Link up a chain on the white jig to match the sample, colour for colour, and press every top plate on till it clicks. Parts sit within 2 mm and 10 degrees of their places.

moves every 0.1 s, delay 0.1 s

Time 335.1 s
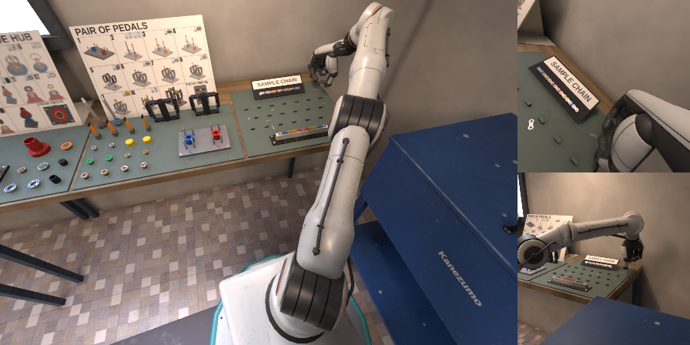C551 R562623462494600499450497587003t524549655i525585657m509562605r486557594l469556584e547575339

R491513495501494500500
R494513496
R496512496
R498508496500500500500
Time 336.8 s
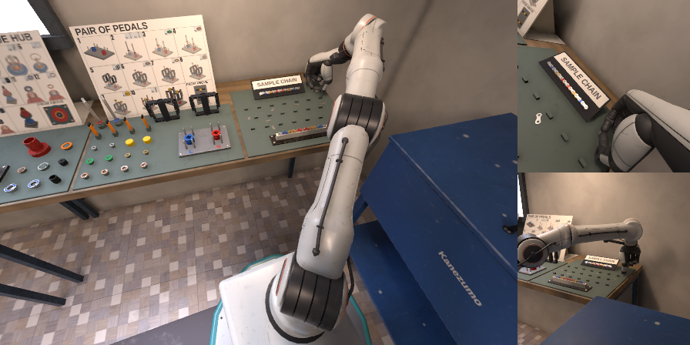C551 R560629462494600500445497584000t524555655i526577657m509562605r486557594l469555584e547574339

Ri501497498
Rm500500495r500500496l501501496
Rm500500496r500500496l501501497
Rm500500496r500500496l500501497
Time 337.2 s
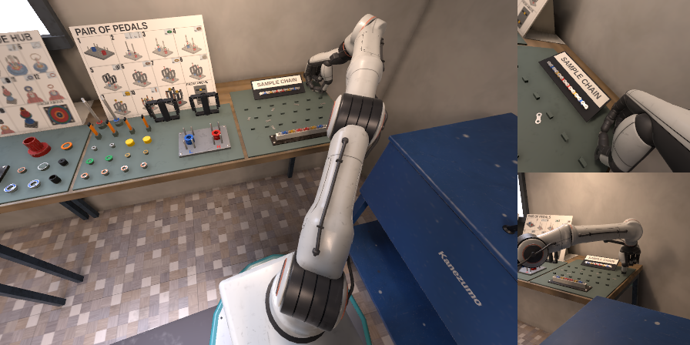C551 R560629462494600500445497584000t525555654i527578656m509562598r486557588l470557579e547574339

Rm500500496r500501496l500501497
Rm500500496r500501496l500501497
hold
Rm500501497r499501497l500501498
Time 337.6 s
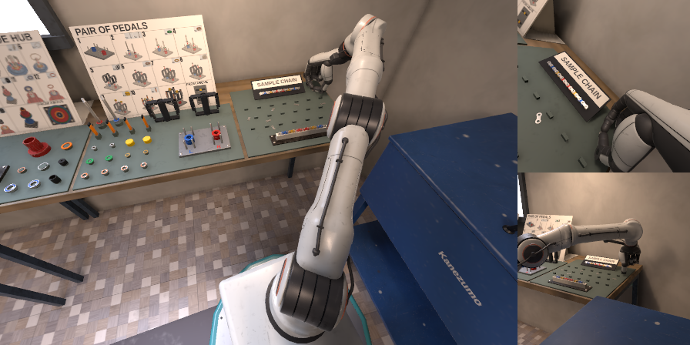C551 R560629462494600500445497584000t525555654i527578656m509562593r486558583l469558575e547574339

R498501497
R498500497r500502498
R498497496
R499493496
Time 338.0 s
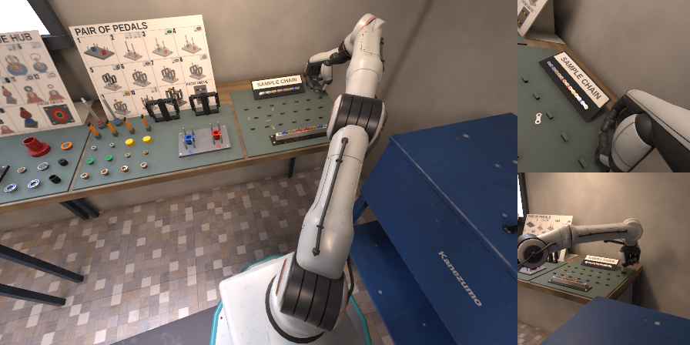C551 R560629462494600499445497584000t525555654i527578656m509563591r486560581l469559574e547574339

R499490496
R498490496
R498491496
R498492496
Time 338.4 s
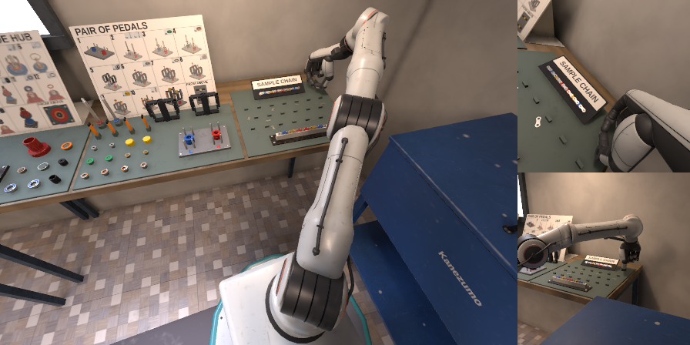C551 R560624462494600500445497584000t524555655i527577656m509563591r486560581l469559574e547575339

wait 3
Rl501499500
hold
hold
Rl501499500
hold
R498500495500500500500l501500501
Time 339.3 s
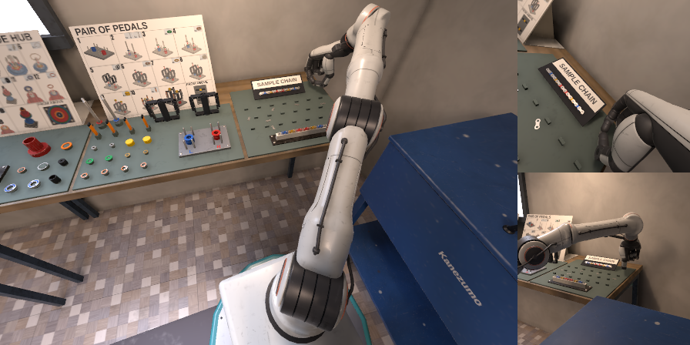C551 R560623462494600500445497584000t524555655i527577656m509563591r486560581l470558574e547576340

hold
hold
R498502496
hold
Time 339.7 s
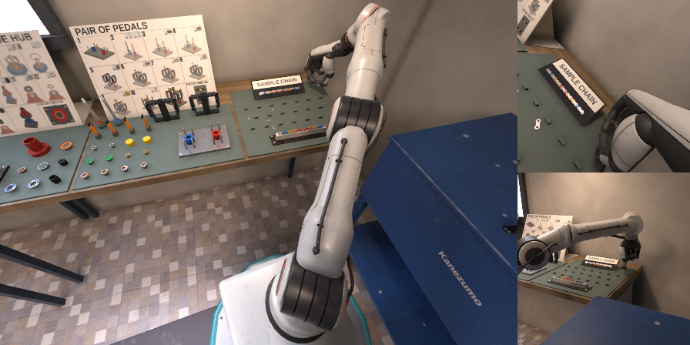C551 R560623462494600499445497584000t524555655i527577656m509563591r486560581l470558575e547576340

hold
hold
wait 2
R495492491500501500500
R493485486500502500500
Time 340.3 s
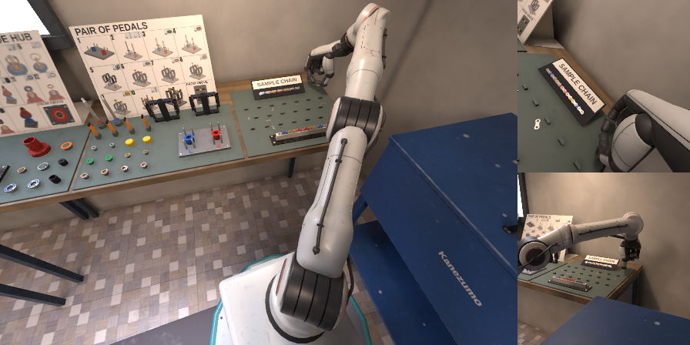C551 R559622461494600499446497584000t524555655i527577656m509563591r486560581l470558575e547575339

R490484481501503500500
R489492479501503500500
R488495478501503499500
R486496475500504499500
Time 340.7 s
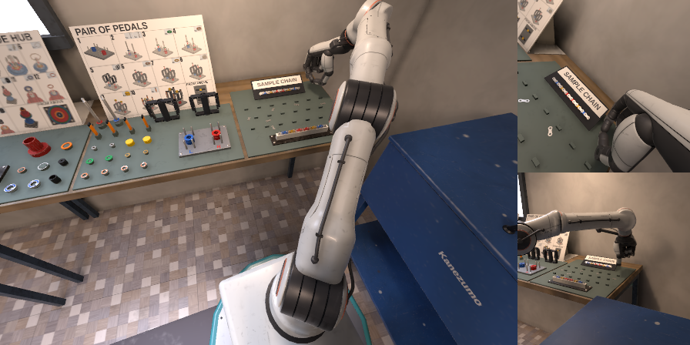C551 R555617454494600501450496586000t524555655i527577656m509563591r486560581l470558575e542559328

R482497468500504500500
R480499463500505500500
R479500459500505500500
R476501454499506500500
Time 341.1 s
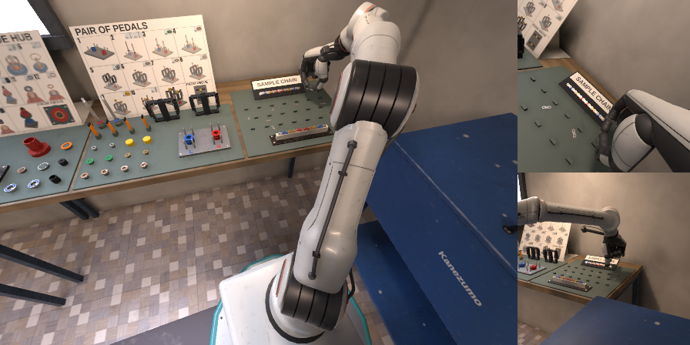C551 R547616439494600502456496590000t524555655i527577656m509563591r486560581l470558575e535543310

R474500452499506500500
R473500451499506500500
R473500451499506499500
R473501451499506499500
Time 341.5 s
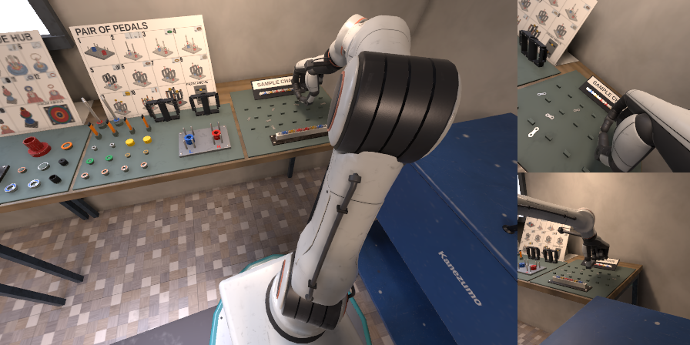C551 R536616418494600503466495594000t524555655i527577656m509563591r486560581l470558575e526533287

R473500452498506500500
R474500452498506500500
R476500455498506500500
R478501461499505500500
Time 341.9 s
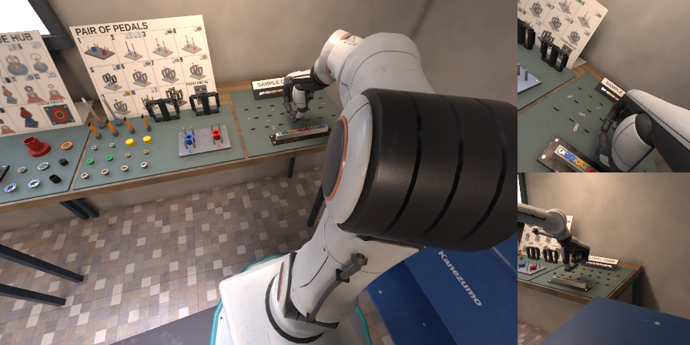C551 R526616398494600503476495597000t524555655i527577656m509563591r486560581l470558575e521531264

R482501469499504500500
R486500477498502500500
R491500487498501500500
R496501495
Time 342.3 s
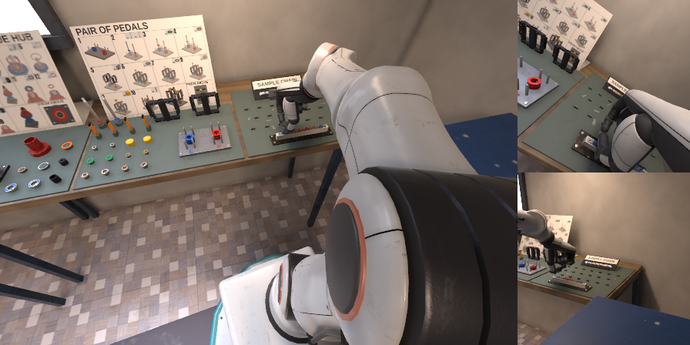C551 R520616388494600504480495598000t524555655i527577656m509563591r486560581l470558575e519532252

hold
hold
hold
hold
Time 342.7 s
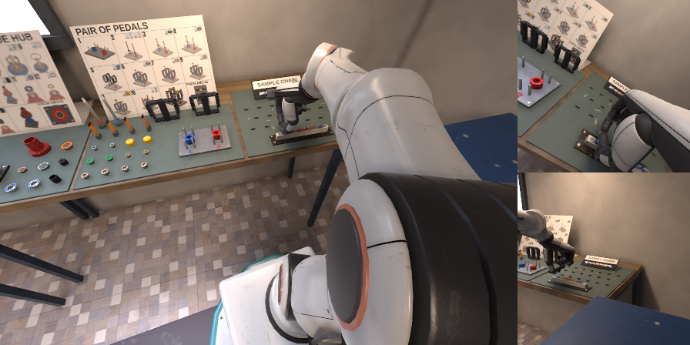C551 R520616388494600503480496598000t524555655i527577656m509563591r486560581l470558575e519532253

R498501499
R497501499
hold
R498501500
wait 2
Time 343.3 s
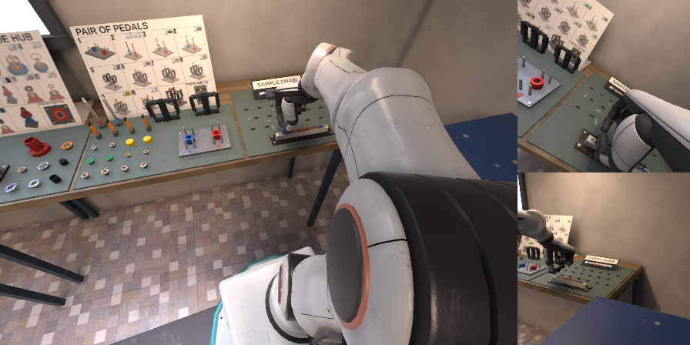C551 R520616388494600503480496598000t524555655i527577656m509563591r486560581l470558575e520532253

R496504496
R494507492
R494508492
R496508494500501500500
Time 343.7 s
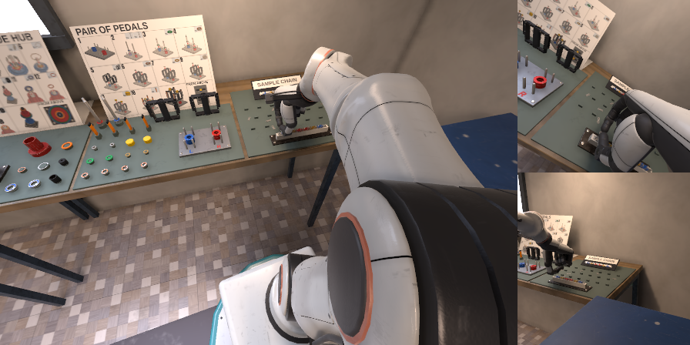C551 R518618386494600503480496598000t524555655i527577656m509563591r486560581l470558575e520533251

R497507497
R498506499
hold
hold
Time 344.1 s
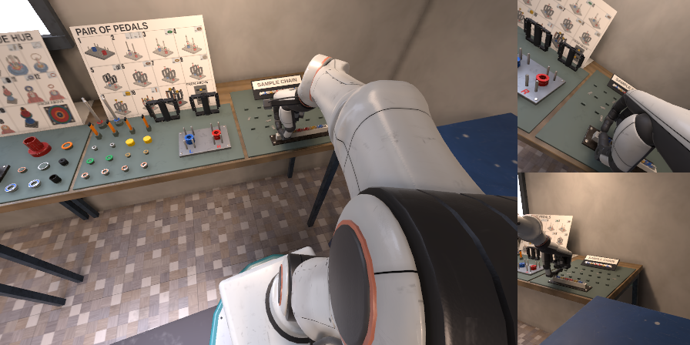C551 R518620385494600503481496598000t524556654i527577656m509563591r486560581l470558575e520533251

hold
Rl500499500
hold
Rt500501500i500499500l501500500
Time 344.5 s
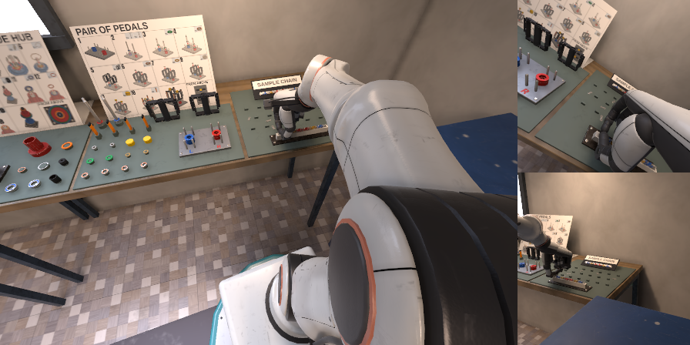C551 R518620385494600503481496598000t524556654i527576655m509563591r486560581l469557575e520533251

Rt500499500i500501500l500501500
Rt500498500i500502500
Rt500497500i500503500
Rt500495500i499505500m500499503r500499502l501500502
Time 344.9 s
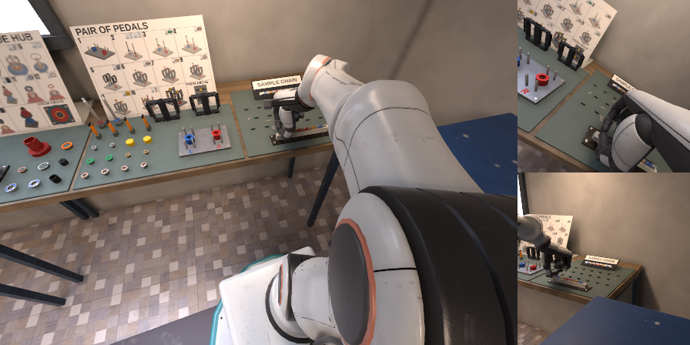C551 R518620385494600503481496598000t524555654i527578656m509563591r486560581l469558574e520533251

Ri499505500m500499508r500500505l500499502
Rt500497500i499504501m499499510r500499506l501496505
Rm499500508r500499503l501497505
Rm500499505r499500503
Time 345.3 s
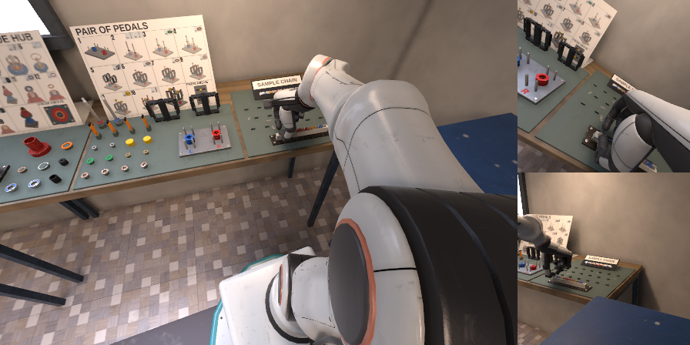C551 R518620385494600503481496598001t524550654i526584656m509562601r486559587l470555579e520533251

R498500499m500500503r499500503l501500503
R499495499m500500503
R500489500r500500503l500500502
R504488503l500501502
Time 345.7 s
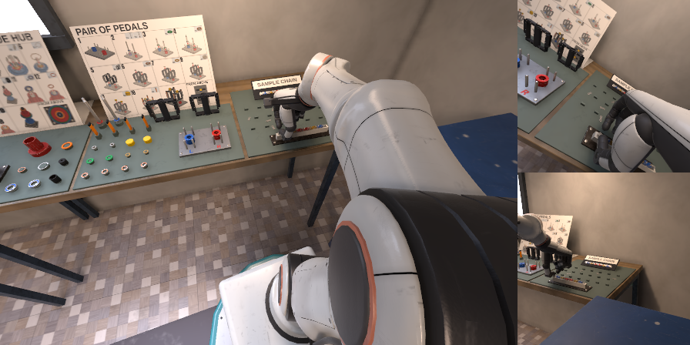C551 R518618385494600503481496598001t524550654i526584657m509561605r485559590l470554583e519533250

R507491505r500499502
R505496504r500499502
hold
Rr500499501
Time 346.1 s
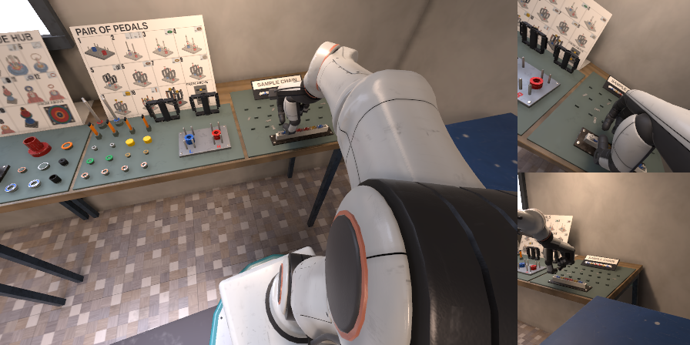C551 R521615387494600503481496598001t524550654i526584657m509561605r486558593l470555584e519533252

Rr500499501
R498501500500499499500t500499500i499501500
R495501509500496499500
R492501518500492500500
R490501525499488500500
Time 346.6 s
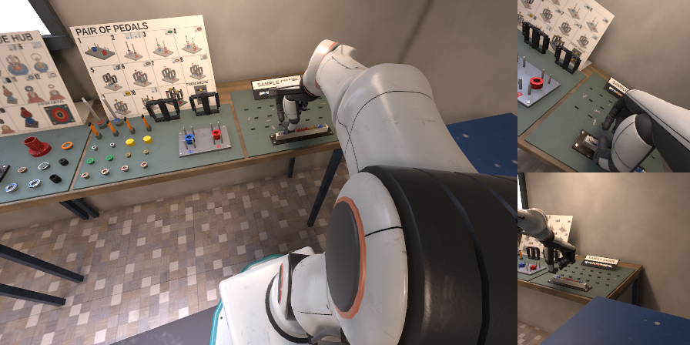C551 R520615391494600502474496597002t524549654i525585657m509561606r486557594l470555584e520532257

R488500529500486500500
R488501530500485501500
R488503529500484501500
R489507527501485501500
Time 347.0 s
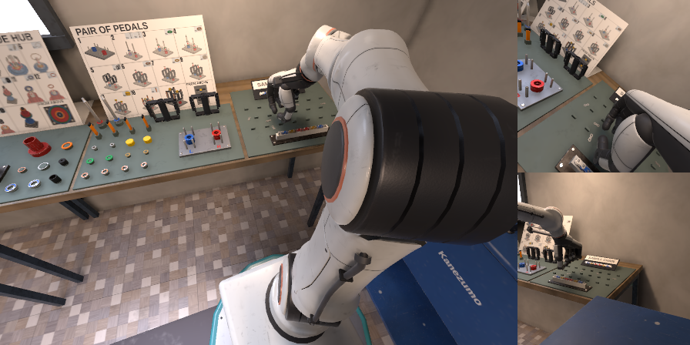C551 R515616404494600499453498588003t524549654i525585657m509561606r486557594l470555584e522531275

R490511524501487501500
R493513518501489501500
R495513512501492501500
R498508504
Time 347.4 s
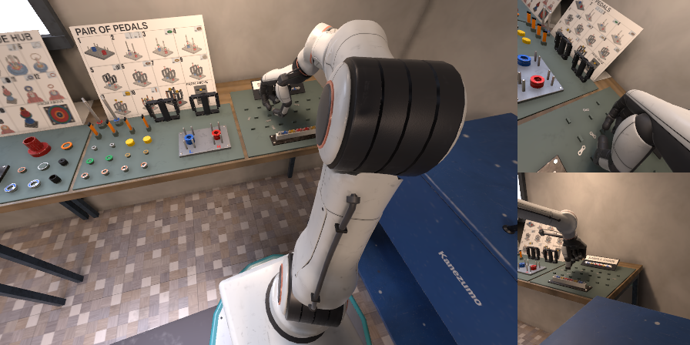C551 R512621412494600499439497579003t524549654i525585657m509561606r486557594l470555584e524534288

R499503500
hold
hold
hold
